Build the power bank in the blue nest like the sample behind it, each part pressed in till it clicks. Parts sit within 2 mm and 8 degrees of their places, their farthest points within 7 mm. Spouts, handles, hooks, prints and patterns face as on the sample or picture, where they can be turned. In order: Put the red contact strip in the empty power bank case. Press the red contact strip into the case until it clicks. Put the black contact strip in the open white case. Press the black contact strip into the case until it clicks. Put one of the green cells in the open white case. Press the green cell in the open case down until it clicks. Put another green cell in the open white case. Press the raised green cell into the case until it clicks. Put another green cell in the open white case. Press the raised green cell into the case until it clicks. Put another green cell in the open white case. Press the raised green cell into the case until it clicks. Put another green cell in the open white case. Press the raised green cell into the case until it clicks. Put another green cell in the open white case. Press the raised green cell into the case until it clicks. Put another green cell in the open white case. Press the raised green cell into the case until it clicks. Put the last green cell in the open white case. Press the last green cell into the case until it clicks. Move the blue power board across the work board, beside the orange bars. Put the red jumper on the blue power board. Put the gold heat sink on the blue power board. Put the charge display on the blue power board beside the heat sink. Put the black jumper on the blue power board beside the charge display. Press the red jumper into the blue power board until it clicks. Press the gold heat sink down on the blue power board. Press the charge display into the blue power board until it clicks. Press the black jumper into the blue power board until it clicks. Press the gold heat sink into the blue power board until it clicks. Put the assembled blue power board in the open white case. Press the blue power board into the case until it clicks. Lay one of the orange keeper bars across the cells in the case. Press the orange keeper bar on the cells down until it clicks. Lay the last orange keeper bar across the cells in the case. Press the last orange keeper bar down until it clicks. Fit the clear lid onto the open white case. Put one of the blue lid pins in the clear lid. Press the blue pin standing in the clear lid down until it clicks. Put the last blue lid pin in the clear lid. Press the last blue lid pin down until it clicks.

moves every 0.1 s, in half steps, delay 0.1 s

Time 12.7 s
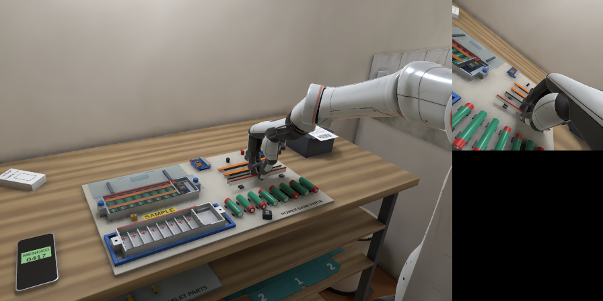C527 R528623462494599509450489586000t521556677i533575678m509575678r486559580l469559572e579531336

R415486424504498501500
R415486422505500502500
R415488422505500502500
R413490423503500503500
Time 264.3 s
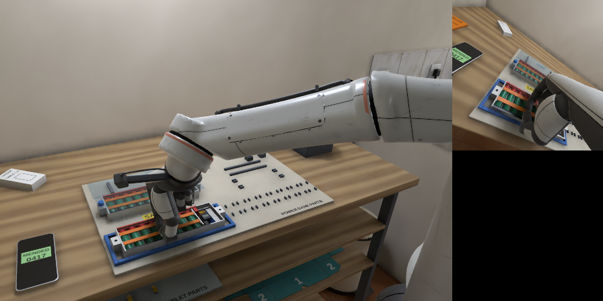C527 R474628402502600493462507592000t524552654i527577656m510563592r485560582l469558574e580531338

Rt500497500i500503500
Rt500497500i499504501
Ri499505501
Rt500499500i499505501
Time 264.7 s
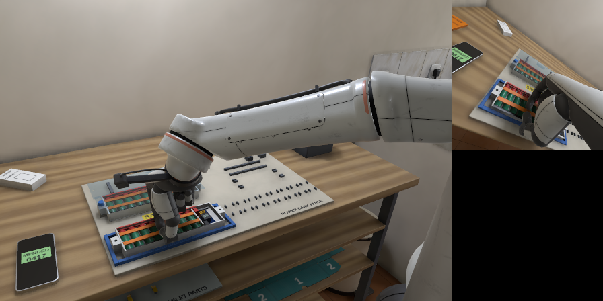C527 R474629402502600493462507592000t524549654i526578656m510563592r485560582l469558574e580531338

R503500501i499505501
Ri499505502
R503496501i500504502
R503490501t500501500r501500500l499500500
R502490499502516499500t500506501i500497501m499498514r501497512l500497511
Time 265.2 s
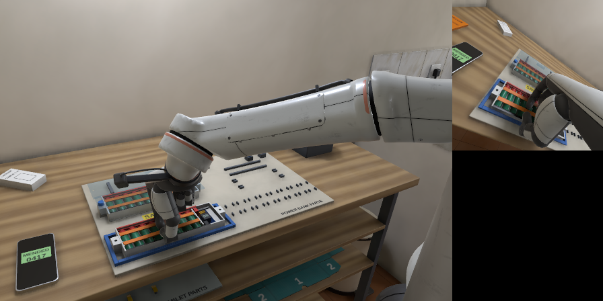C527 R474628402502600493461507592003t524549654i526583657m510563592r486560582l469558574e580531338

R503492497506546500500i500495500
R502496495509568501500t500505500i500494499r499499509l502499508
R502498495508578499500t500504500i500494500
R503500497506576498500m500501501l501500500
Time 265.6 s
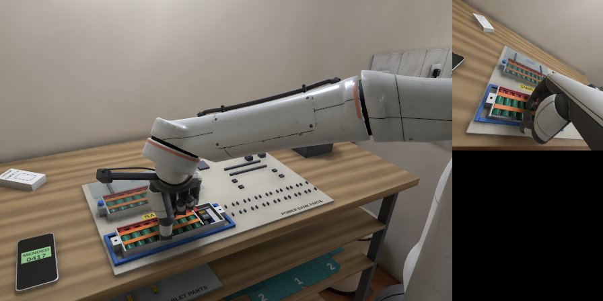C527 R474627402500600497491503600000t524554655i526579657m509561605r486557594l469555585e576531339

R501504497503546497500t500504500i500496500
R502506499501516497500t500501499i500498498m500501500r500500499
R503506501t501503498i501495497m500500497r500500496l500500497
Rt501502499i501496499m500500495r500500496l501500496
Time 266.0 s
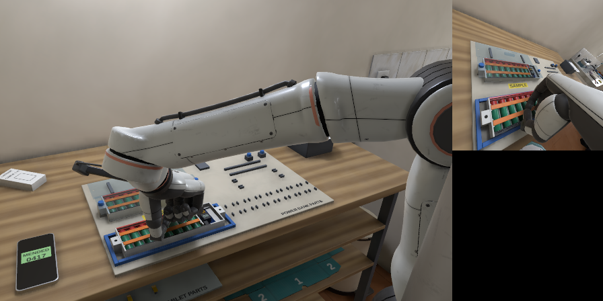C527 R474627401500600500527500596000t524557655i526576657m509562605r486557594l470556585e566532342

Rm499500495r500500496
Ri501498499m499500496r500501497l501501497
Rt500502499m500500497r500501497l500501497
Rr500501497
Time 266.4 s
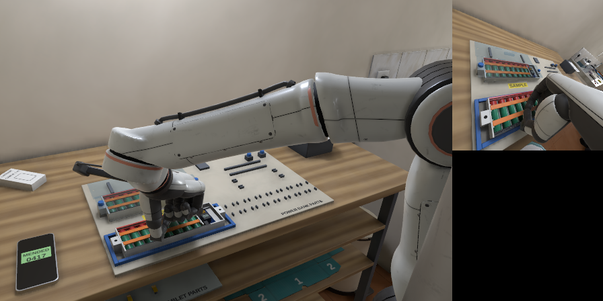C527 R474628401500600500527500596000t525557655i527574656m508562599r486557588l470556580e565532342

R502504499r500501498
R502508499t500501499
R502516499t501505497i501494497r500501500
R502520499t502514493i502487493m500501499r500501499
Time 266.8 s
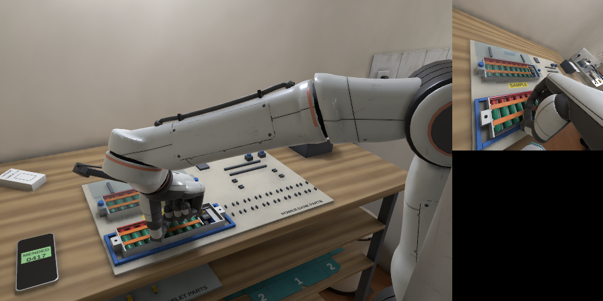C527 R474628401500600500527500596000t524557654i528574655m509562597r486558586l470557578e565532342

R502524499t503521489i503480489m500501497r500501497l500501498
R502530499m500500496r500501496l501501497
R504534499m500500496r499501496l501501497
Rm500500496r499501497l500501497
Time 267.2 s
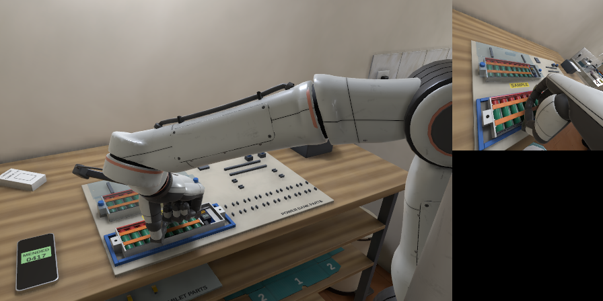C527 R473629401499600500527500596000t522558652i528572653m509562594r486559583l470558576e565532342

R508534499m500501497r499501497
Rm500501497r500502498l500501498
hold
R508530499t506519491i503483491
R508508499t504512495i501491495m500500503r500499502l501499502
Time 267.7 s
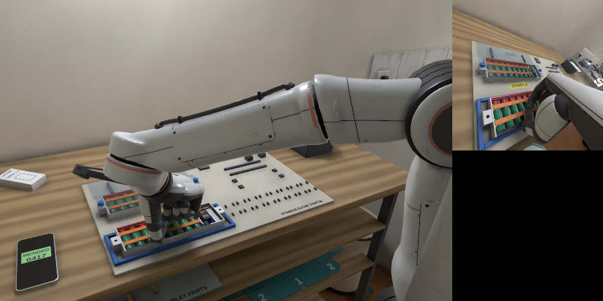C527 R473629401499600500526500596000t522558652i528572653m509564589r486561580l469559573e565532342

R505486502499500496500t503502500i499501500m500499511r500498506l501498505
R499474520499494498500t503490502i498513502m500500510r500498508l501498506
R487472541500486500500i498512502m500499506r500498506
R476478568500478500500m500500503r500500503l500499502
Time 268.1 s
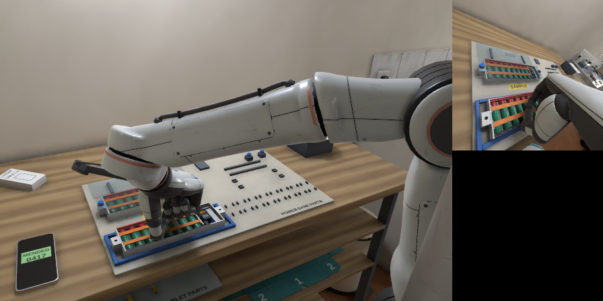C527 R473626403500600500525500597000t524556653i526577655m509562598r486559586l469557578e565532342

R468484588500472500500t500497501m500500503r500500503l500500502
R463488598501470502500m500500503r500500503l500500502
R461490603501468504500m500500503r500500503l501500502
R460492606503466503500m500500503r500500503l501500502
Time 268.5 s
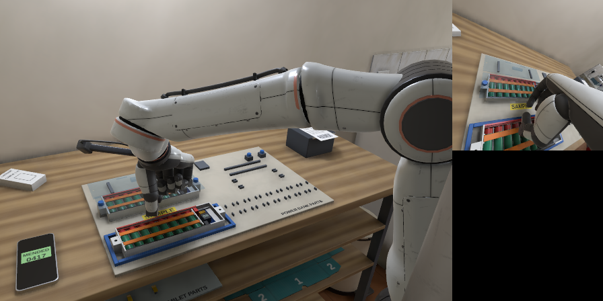C527 R467623421501600498506501600005t525548655i525586656m509562602r486558590l469557581e560533347

R460494608503466503500r500499502l501500502
R460496606503466503500r500499502l500500502
R462498601503468503500l500499502
R467500591504472505500
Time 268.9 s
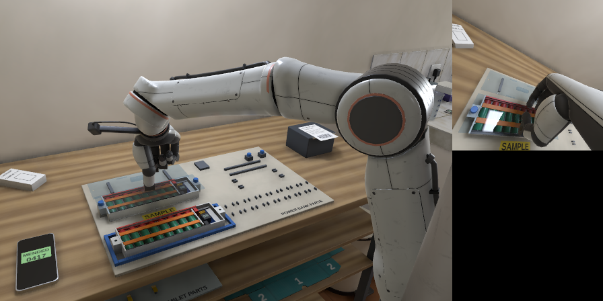C527 R457622444502600498479502598005t525548655i525586656m509562605r486558593l470556583e552537356

R473504573502478506500
R485506546502486506500
R492508524503492503500
hold
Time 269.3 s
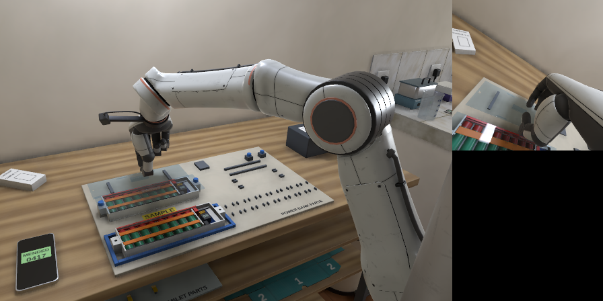C527 R451624460501600498462502593005t525548655i525586656m509562605r486557594l469556585e545542367

R500500500
hold
hold
R497504497
